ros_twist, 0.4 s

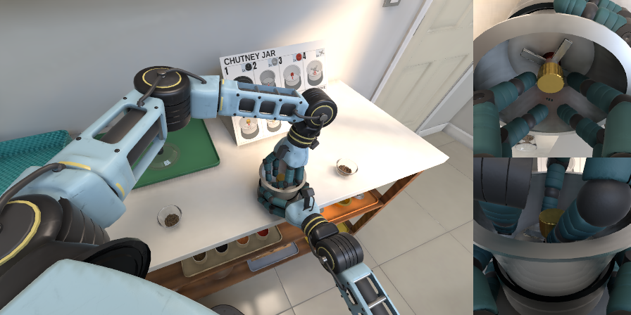R 471 114 34, 55 79 -28, 82 -57 0, 103, tips 19 -57 132, 19 62 132, -19 66 131, -19 -64 132. L 463 130 77, -28 14 -95, -45 -89 0, 29, tips 19 22 130, 19 -23 132, -19 -12 128, -19 13 128. Base. Head 32 48. Camera 120 42 545, 56 36 -74, 54 -84 0

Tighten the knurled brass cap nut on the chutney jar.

right_twist: {linear: {x: 0.000, y: 0.000, z: 0.000}, angular: {x: 0.00, y: 0.00, z: 0.00}}
right_gripper: {position: 0.088}
right_thumb: {thumb_x: 0.000, thumb_y: 0.000, thumb_z: 0.000}
right_index: {index_x: 0.000, index_y: 0.000, index_z: 0.000}
right_middle: {middle_x: 0.000, middle_y: 0.000, middle_z: 0.000}
right_ring: {ring_x: 0.000, ring_y: 0.000, ring_z: 0.000}
left_twist: {linear: {x: 0.000, y: -0.003, z: 0.019}, angular: {x: 0.00, y: 0.00, z: 0.11}}
left_gripper: {position: 0.030}
left_thumb: {thumb_x: 0.000, thumb_y: 0.002, thumb_z: 0.003}
left_index: {index_x: 0.000, index_y: 0.003, index_z: 0.000}
left_middle: {middle_x: 0.000, middle_y: -0.024, middle_z: 0.008}
left_ring: {ring_x: 0.000, ring_y: 0.019, ring_z: 0.008}
cmd_vel: {linear: {x: 0.000, y: 0.000}, angular: {z: 0.000}}
head: {pan: 0.00, tilt: 0.00}
